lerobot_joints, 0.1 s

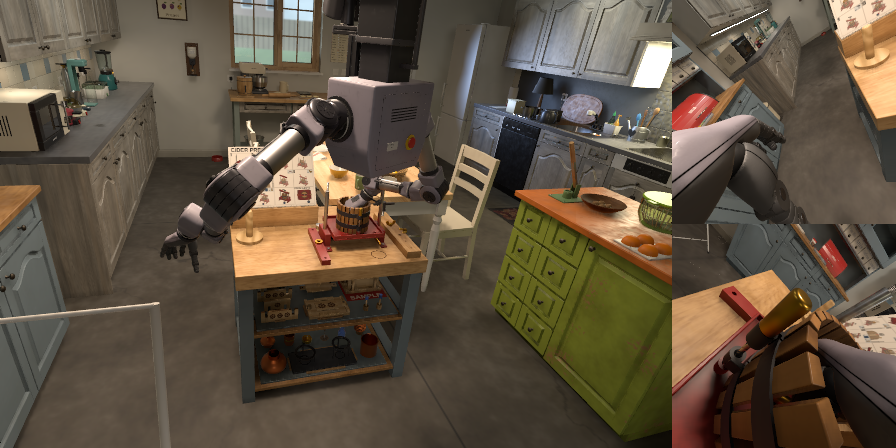R joints -18 26 104 47 -57 -62, 353 -350 841, 12 -17 -98, 56 83 -7, 28, tips 15 25 125, 22 68 125, 5 68 125, -11 40 66, -27 37 60. L joints -48 67 111 12 -24 56, 331 482 951, 0 0 -100, -100 0 0, 96, tips 15 12 123, 26 -105 124, 5 -106 125, -16 -106 122, -40 -102 103. Torso joints 604. Base. Camera -747 978 1653, 60 -67 -43, -71 -70 7
{"right_j1.pos": -17.7, "right_j2.pos": 25.6, "right_j3.pos": 103.6, "right_j4.pos": 46.6, "right_j5.pos": -57.1, "right_j6.pos": -61.9, "right_grip.pos": 29, "right_thumb_x.pos": 14.6, "right_thumb_y.pos": 25.2, "right_thumb_z.pos": 124.7, "right_index_x.pos": 22.4, "right_index_y.pos": 68.2, "right_index_z.pos": 125.4, "right_middle_x.pos": 5.0, "right_middle_y.pos": 68.2, "right_middle_z.pos": 125.3, "right_ring_x.pos": -11.3, "right_ring_y.pos": 40.2, "right_ring_z.pos": 66.3, "right_little_x.pos": -27.0, "right_little_y.pos": 37.3, "right_little_z.pos": 59.6, "left_j1.pos": -48.0, "left_j2.pos": 67.2, "left_j3.pos": 111.3, "left_j4.pos": 11.6, "left_j5.pos": -23.6, "left_j6.pos": 56.4, "left_grip.pos": 100, "left_thumb_x.pos": 15.0, "left_thumb_y.pos": 12.0, "left_thumb_z.pos": 123.1, "left_index_x.pos": 25.9, "left_index_y.pos": -105.4, "left_index_z.pos": 124.4, "left_middle_x.pos": 5.0, "left_middle_y.pos": -106.2, "left_middle_z.pos": 125.3, "left_ring_x.pos": -16.1, "left_ring_y.pos": -106.3, "left_ring_z.pos": 121.7, "left_little_x.pos": -39.7, "left_little_y.pos": -102.0, "left_little_z.pos": 103.2, "t1.pos": 604.0, "forward.pos": 0.0, "left.pos": 0.0, "turn_left.pos": 0.0}

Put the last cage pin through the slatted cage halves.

{"right_j1.pos": -17.7, "right_j2.pos": 25.6, "right_j3.pos": 103.6, "right_j4.pos": 46.6, "right_j5.pos": -57.1, "right_j6.pos": -61.9, "right_grip.pos": 18, "right_thumb_x.pos": 14.6, "right_thumb_y.pos": 32.2, "right_thumb_z.pos": 124.7, "right_index_x.pos": 21.4, "right_index_y.pos": 63.2, "right_index_z.pos": 125.5, "right_middle_x.pos": 5.0, "right_middle_y.pos": 63.2, "right_middle_z.pos": 125.3, "right_ring_x.pos": -11.4, "right_ring_y.pos": 39.9, "right_ring_z.pos": 66.0, "right_little_x.pos": -27.1, "right_little_y.pos": 37.2, "right_little_z.pos": 59.4, "left_j1.pos": -48.0, "left_j2.pos": 67.2, "left_j3.pos": 111.3, "left_j4.pos": 11.6, "left_j5.pos": -23.6, "left_j6.pos": 56.4, "left_grip.pos": 100, "left_thumb_x.pos": 15.0, "left_thumb_y.pos": 11.9, "left_thumb_z.pos": 123.1, "left_index_x.pos": 25.9, "left_index_y.pos": -105.4, "left_index_z.pos": 124.4, "left_middle_x.pos": 5.0, "left_middle_y.pos": -106.2, "left_middle_z.pos": 125.3, "left_ring_x.pos": -16.1, "left_ring_y.pos": -106.3, "left_ring_z.pos": 121.7, "left_little_x.pos": -39.7, "left_little_y.pos": -102.0, "left_little_z.pos": 103.2, "t1.pos": 604.0, "forward.pos": 0.0, "left.pos": 0.2, "turn_left.pos": 0.0}
